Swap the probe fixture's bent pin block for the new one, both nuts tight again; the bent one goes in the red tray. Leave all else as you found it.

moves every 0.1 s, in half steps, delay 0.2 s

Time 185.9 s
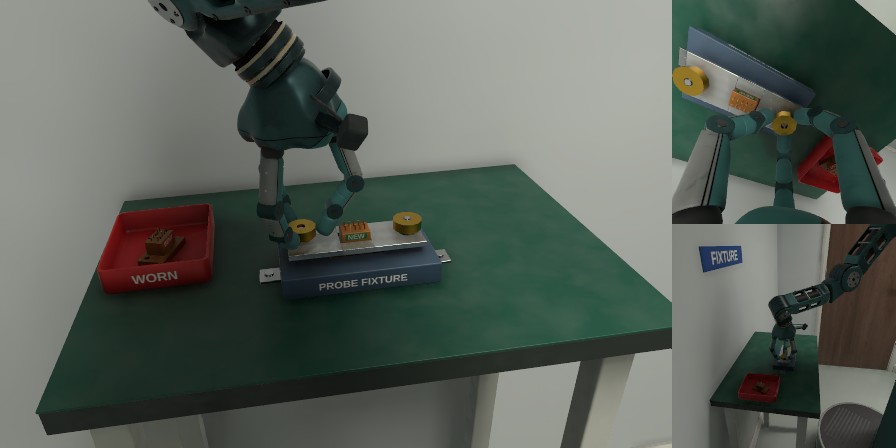C529 R488566372501600500401500489031t500476652i520512652m480512653e511488323

R500500500500494500500m498501500
R498500499500468500500
R498500499500436500500
R501500498501412503500
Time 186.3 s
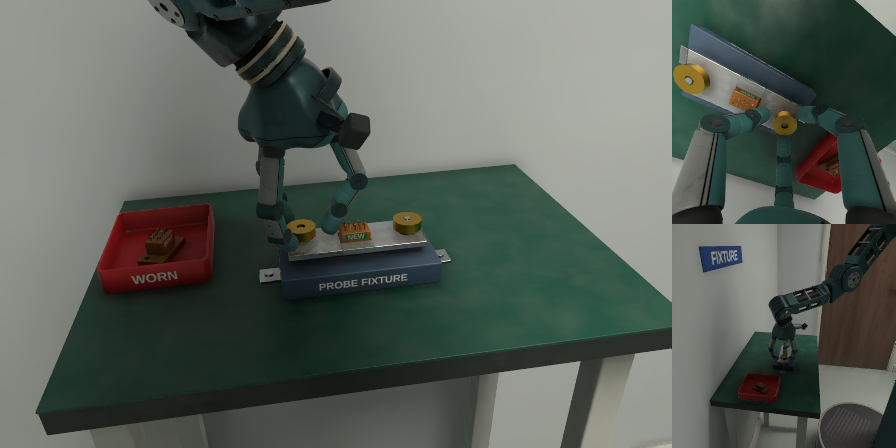C529 R488566373500600500402500479040t500472652i524514652m475514652e512489321

R501500498501396503500
R501500498500390500500
R501500498501390498500
R503500499502390501500
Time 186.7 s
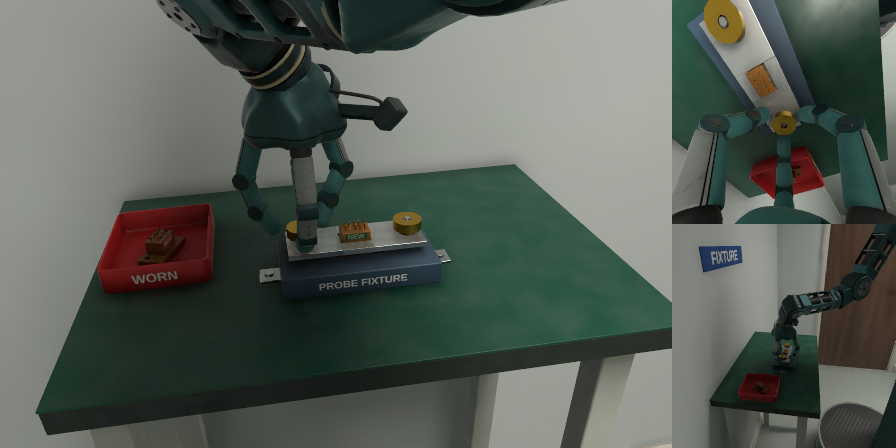C529 R488566372500600499442499419040t500472652i525514652m476514652e521498310

R502500501502392501500t500502500i498499500m502499500
R502500501502404501500t500507500i493496500m507496500
R502500501502426501500t500511500i490494500m510494500
R502500501500486500500t500511500i490494500m511494500
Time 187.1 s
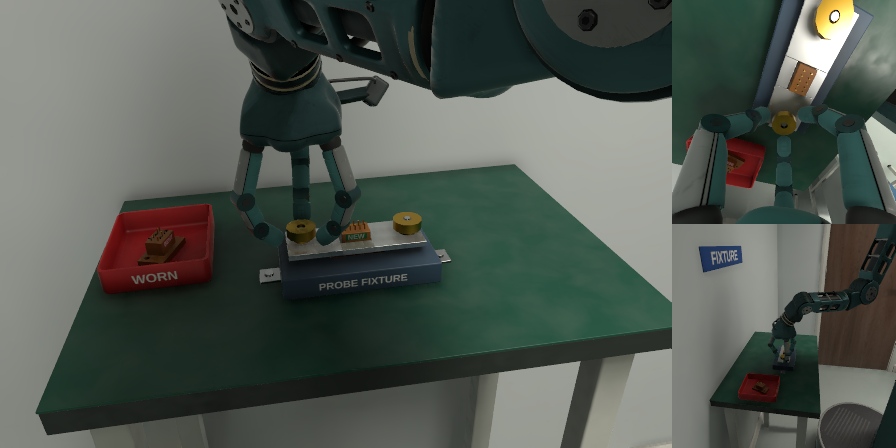C529 R488566372500600500516500401035t500475652i522513652m478513653e530503302

R500500500500548500500t500503498i494497497m506497497
R498502499498586499500t500511493i483490489m517490489
R500502500500604500500t500521487i473484480m527484480
R499500502501610498500t500523487i471483479m528484479
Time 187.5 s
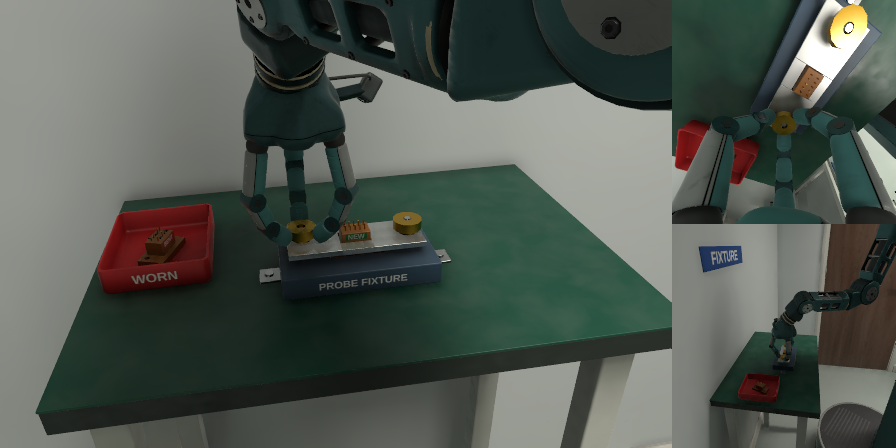C529 R488566372500600499495499400024t500480652i518510652m483510652e529502304

R499498502501612498500i472484480
R499498502500612500500m527484481
R501498503498608499500t500517491i479488487m521488487
R501498503498598499500t500506497i492495496m508496496
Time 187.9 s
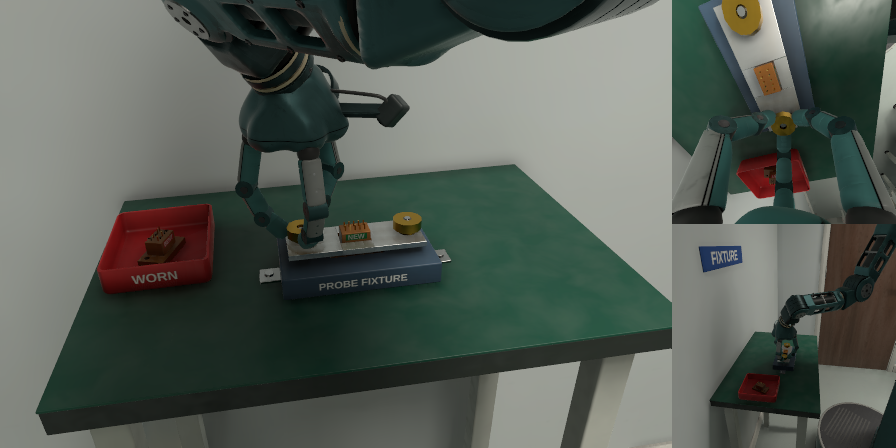C529 R488566372499600500430500428022t500480651i517510651m484509651e521498310

R502498501498576499500t500499500i501500500m499500500
R502498501498514499500t500499500
R500498500500452500500t500498500i501501500m499501500
R500498500500414500500t500498500i501500500m498501500
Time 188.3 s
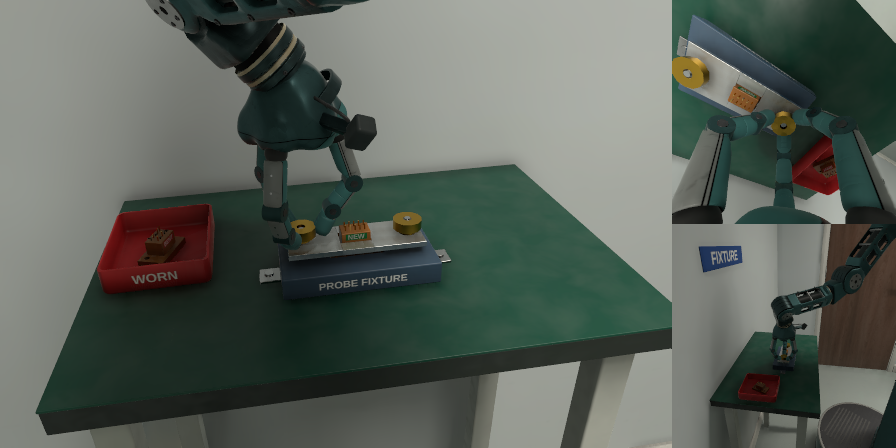C529 R488566373500600500403500478027t500478652i519511652m482510652e512490321

R501500498500396500500t500496500i503502500m495503500
R501500498500390500500t500495500i504502500m495503500
R501500498500390500500i504502500m496503500
R503500499500390500500
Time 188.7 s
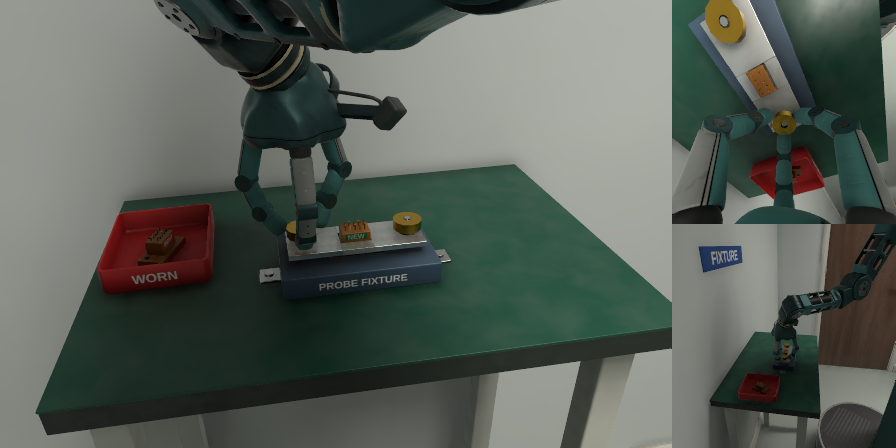C529 R488566372500600500442500418035t500474652i522513652m479512652e521499309

R503502499500392500500t500501501i498499501m501499501
R502500501502404501500t500507501i492496501m507496501
R502500501502426501500t500511500i490494500m510495500
R500500500502486501500t500512500m510494500
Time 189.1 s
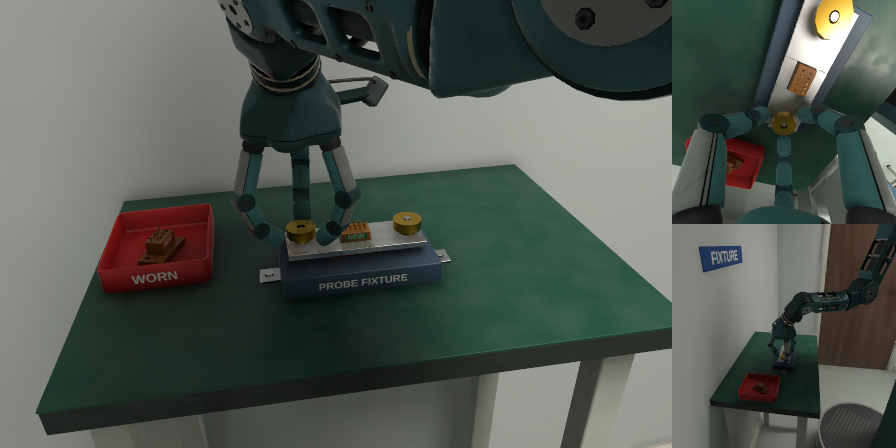C529 R488566372500600500517500401034t500474653i522512653m478512653e530503302

R500500500500548500500t500501500i497498499m501499500
R500502500498586499500t500508495i485492492m513492492
R500502500500604500500t500518489i474485483m524486483
R499500502500610500500t500525485i467481476m532482476
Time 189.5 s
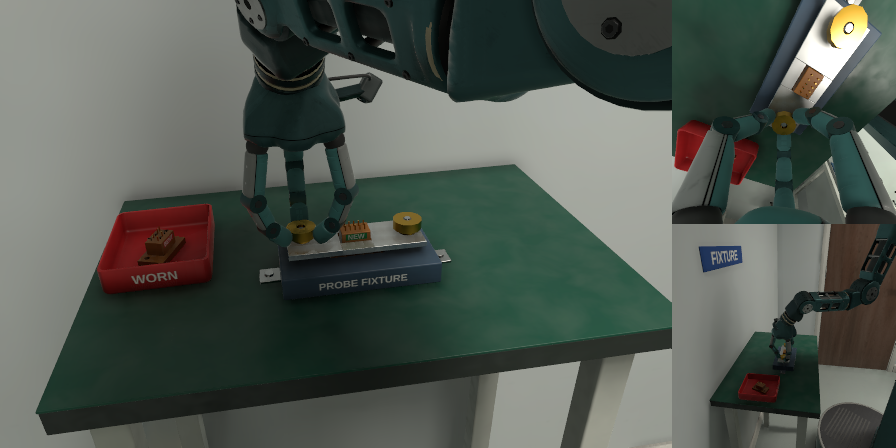C529 R488566372500600499495499400025t500479653i518510653m483510653e529502304

R499498502500612500500i468482477
R499498502501612498500t500524487m530483478
R499498502501608498500t500518491i476486485m524486485
R499498502498598499500t500506497i491495496m509495496
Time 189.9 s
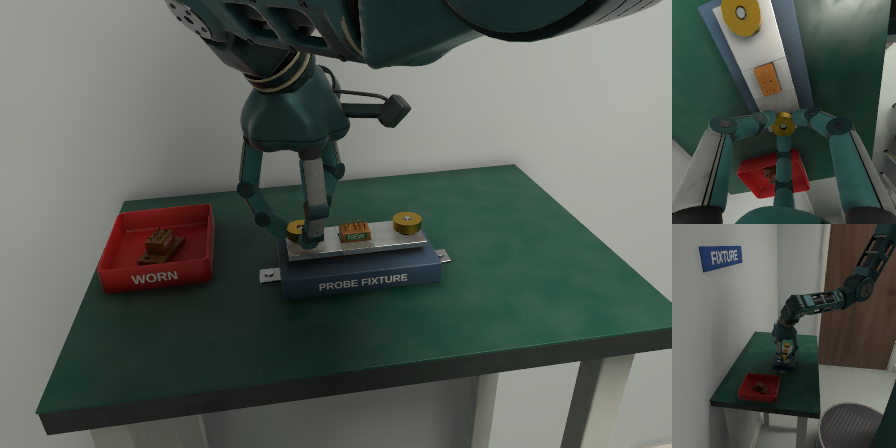C529 R488566372499600500423500436022t500481652i517510652m483510652e518496312

R499498502498576499500t500499500i501500500m499500500
R501498503498514499500t500499500
R501498503500452500500t500499500i501501500m499501500
R500500500500414500500t500498500i501500500m498501500
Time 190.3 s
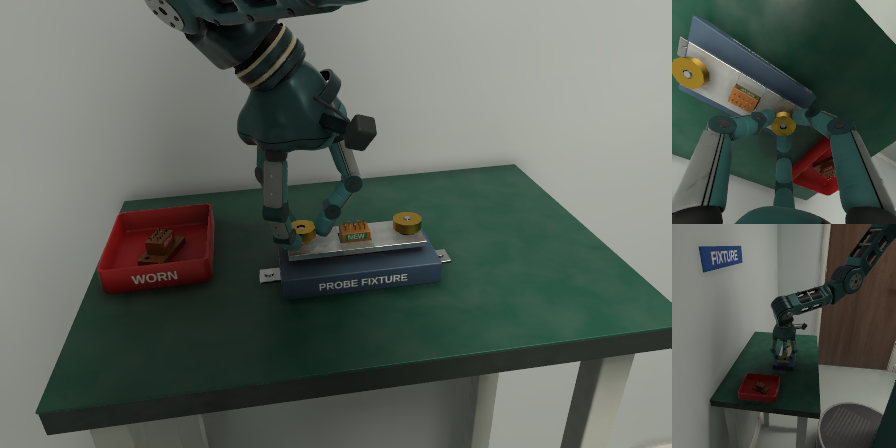C529 R488566372500600500403500478027t500478652i519511653m482510653e512490321

R499500497500396500500t500495500i505503499m494503500
R501500498500390500500t500493500m494503500
R503500499500390500500t500496500
R503500499500390500500
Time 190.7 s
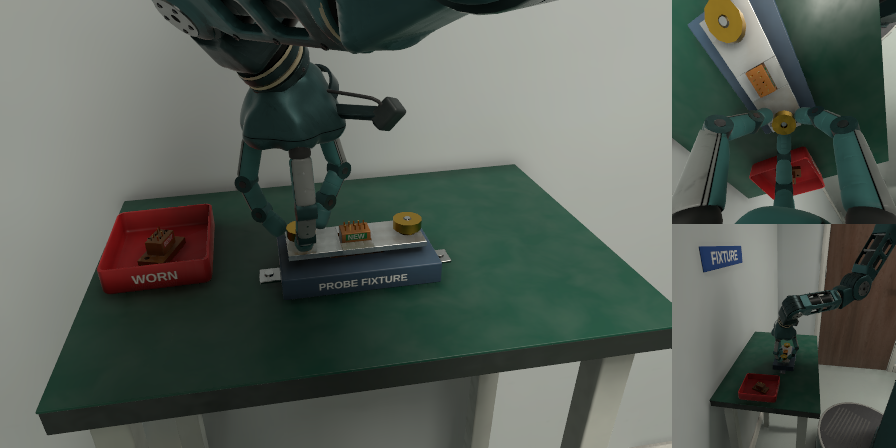C529 R488566372500600500442500419036t500473652i523513653m478513652e521499310

R501500498500392500500t500502500i497498500m503498500
R502500501502402501500t500508500i492495500m508495500
R502500501502426501500t500511500i490494500m511494500
R502500501500486500500t500511500i490494500m509495500
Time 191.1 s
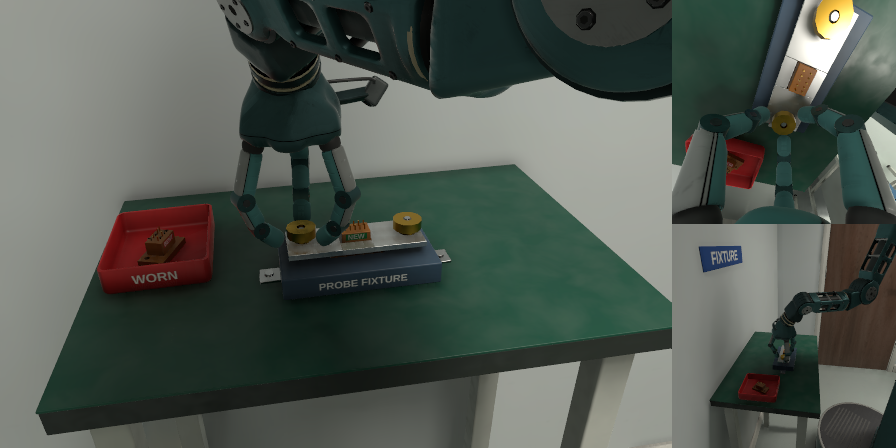C529 R488566372501600499509499400037t500473652i523513652m478513653e529503303

R500500500500548500500t500500499i498499499m502499499
R498502499500586500500t500508495i487492492m514492491
R500504500500604500500t500518489i476486483m525486482
R499500502500610500500t500525486i469482477m531482477
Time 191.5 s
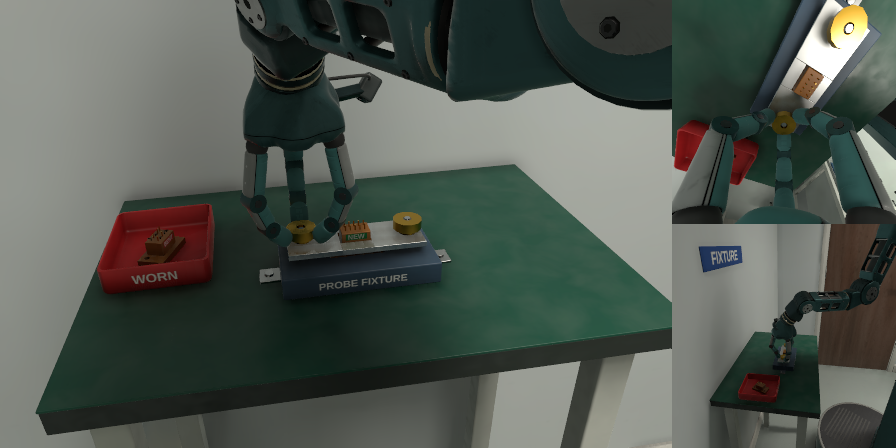C529 R488566372500600500496500400025t500479652i518510653m483510653e529503303

R499498502500612500500t500523488i470483479
R499498502501612498500
R497498501499610497500t500517492i477487486m524486485
R499498502498598499500t500506497i492495496m509495496
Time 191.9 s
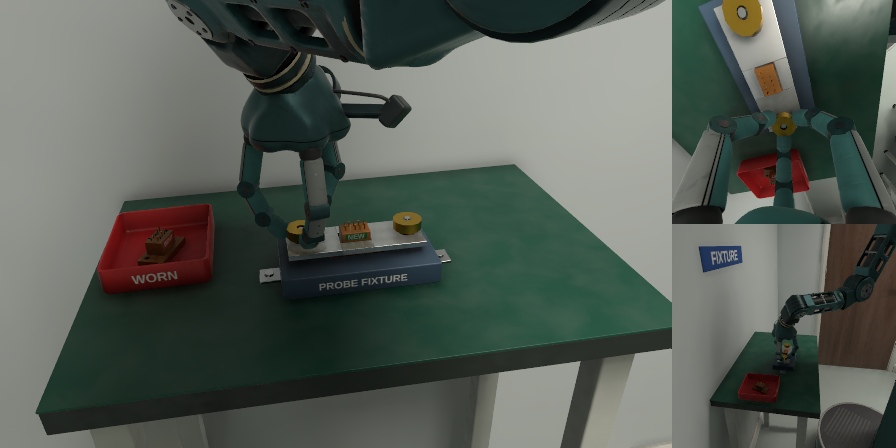C529 R488567372499600500431499428022t500481651i517510652m483510652e521499310

R499498502498574499500t500499500i501500500m499500500
R499498502498514499500t500499500
R499498502498454499500t500499500i501500500m499501500
R500498500500414500500t500498500i501501500m498501500
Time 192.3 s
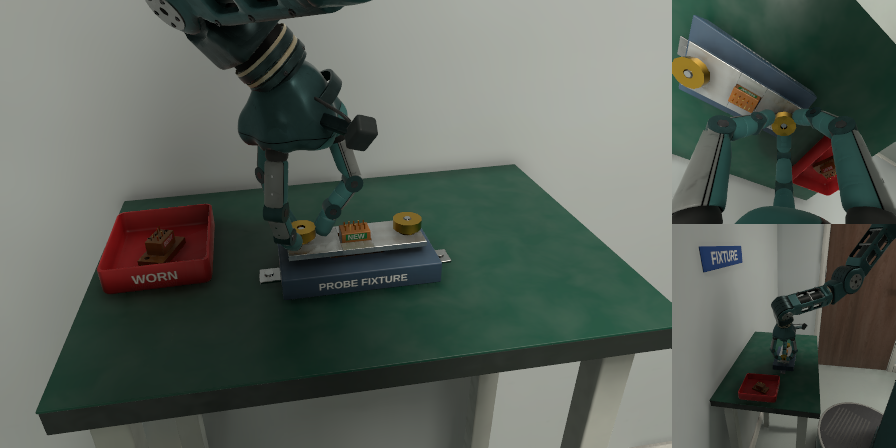C529 R488566372500600500403500478027t500478652i519511652m482510652e512490320

R501500498500396500500t500495500i504503500m494503500
R501500498500390500500t500494500i505503499
R501500498500390500500t500496500i504502500
R503502499500390500500m498501500
